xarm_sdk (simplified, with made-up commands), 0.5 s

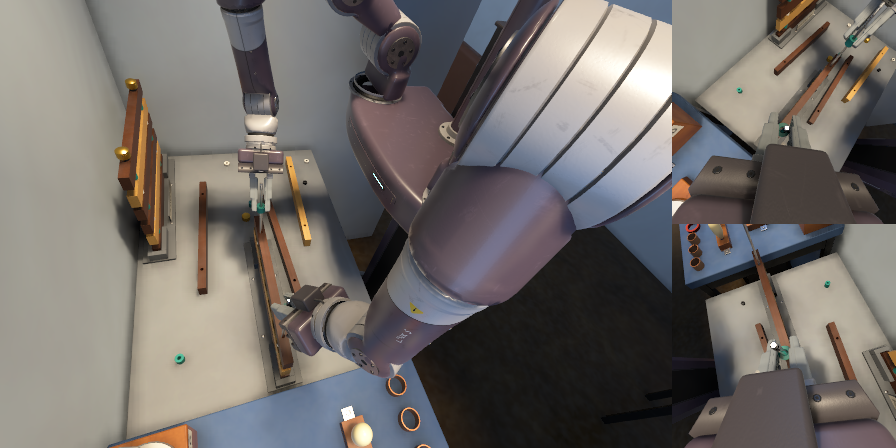R 354 -37 979, 11 66 -75, 99 -17 0, 18. L 356 228 1019, 32 -58 -75, -87 -49 1, 18. Base. Camera 433 435 1522, -33 -55 -76, -93 30 19
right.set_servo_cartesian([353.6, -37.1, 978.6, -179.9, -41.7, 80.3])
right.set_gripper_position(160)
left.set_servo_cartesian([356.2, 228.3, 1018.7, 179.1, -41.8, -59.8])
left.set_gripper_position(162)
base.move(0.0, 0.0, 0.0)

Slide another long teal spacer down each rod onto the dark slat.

right.set_servo_cartesian([352.8, -37.4, 900.5, -180.2, -41.4, 80.3])
right.set_gripper_position(107)
left.set_servo_cartesian([354.4, 228.2, 919.5, 179.4, -41.5, -59.5])
left.set_gripper_position(109)
